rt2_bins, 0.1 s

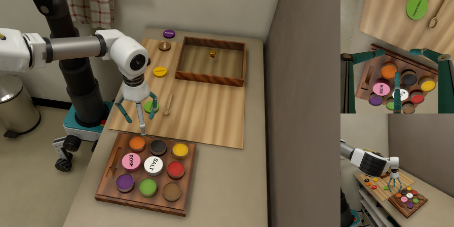R 437 -385 89, 2 -1 -100, 99 -11 2, 70, tips 0 -41 199, 36 21 200, -36 21 200. Base. Camera 650 -950 870, -12 62 -78, 98 19 -1

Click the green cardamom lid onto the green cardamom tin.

0 128 146 127 126 130 123 153 128 128 128 128 128 128 128 128 128 128 128 128
